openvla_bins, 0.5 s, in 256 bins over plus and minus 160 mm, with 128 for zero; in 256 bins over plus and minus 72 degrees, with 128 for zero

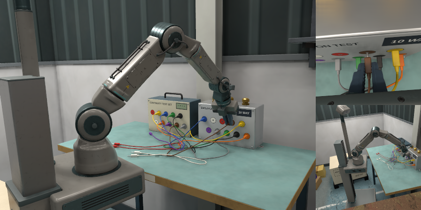R 338 82 1289, 33 77 54, 79 9 -61, 11. Base. Camera 450, -4 -98 -18

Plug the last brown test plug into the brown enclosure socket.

135 126 138 128 128 128 1 128 128 128
